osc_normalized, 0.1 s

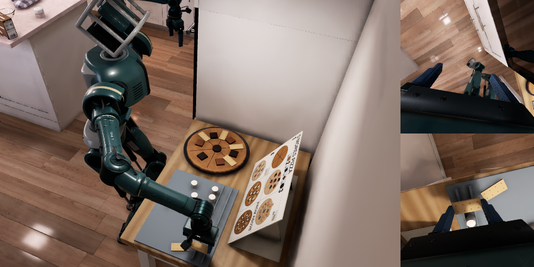R 441 -599 58, 0 0 -100, -96 29 0, 62. L 221 444 264, 1 0 -100, 52 -85 0, 110. Base. Camera 459 -1181 1176, -4 71 -70, 100 8 3

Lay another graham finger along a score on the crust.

[-0.013, 0.119, 0.005, 0.005, -0.002, 0.032, -0.10, 0.000, 0.000, 0.000, 0.000, 0.000, 0.000, -1.00, 0.000, 0.000, 0.000]
